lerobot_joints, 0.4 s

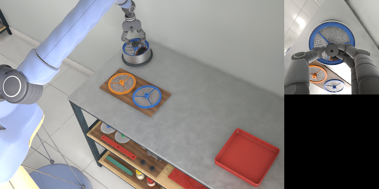R joints -53 148 22 98 -42 25 -146, 810 -403 107, 0 0 -100, 39 -92 0, 31, tips 0 -28 176, 15 25 178, -15 25 177. Torso joints 661. Base. Camera -594 -1149 1458, 58 31 -75, 35 -93 -12
{"j1.pos": -52.5, "j2.pos": 147.6, "j3.pos": 22.2, "j4.pos": 97.5, "j5.pos": -41.6, "j6.pos": 25.0, "j7.pos": -145.9, "grip.pos": 20, "thumb_x.pos": 0.0, "thumb_y.pos": -28.5, "thumb_z.pos": 176.3, "index_x.pos": 15.2, "index_y.pos": 25.2, "index_z.pos": 177.7, "middle_x.pos": -15.2, "middle_y.pos": 24.9, "middle_z.pos": 177.2, "t1.pos": 660.9, "forward.pos": 0.0, "left.pos": 0.0, "turn_left.pos": 0.0}

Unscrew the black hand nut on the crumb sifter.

{"j1.pos": -54.0, "j2.pos": 144.9, "j3.pos": 26.6, "j4.pos": 97.0, "j5.pos": -46.4, "j6.pos": 23.6, "j7.pos": -133.2, "grip.pos": 26, "thumb_x.pos": 0.0, "thumb_y.pos": -33.0, "thumb_z.pos": 176.9, "index_x.pos": 15.2, "index_y.pos": 30.1, "index_z.pos": 178.0, "middle_x.pos": -15.2, "middle_y.pos": 29.7, "middle_z.pos": 177.5, "t1.pos": 660.6, "forward.pos": 0.1, "left.pos": 0.0, "turn_left.pos": 0.0}
